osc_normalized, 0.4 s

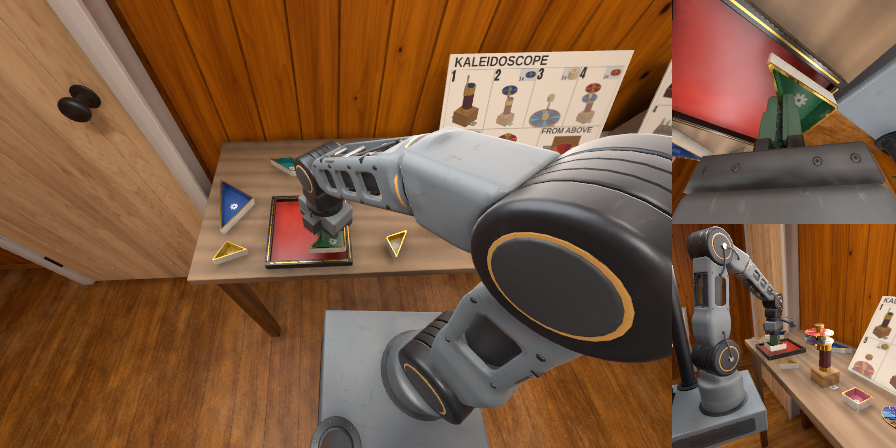R 318 194 62, 0 -1 -100, -66 -75 1, 3. Base. Head 1 57. Camera 10 168 568, 54 1 -84, 2 -100 0

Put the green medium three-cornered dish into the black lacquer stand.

[-0.018, -0.018, -0.057, 0.000, 0.000, 0.000, 1.00, 0.000, 0.000, 0.000, 0.000, 0.000]
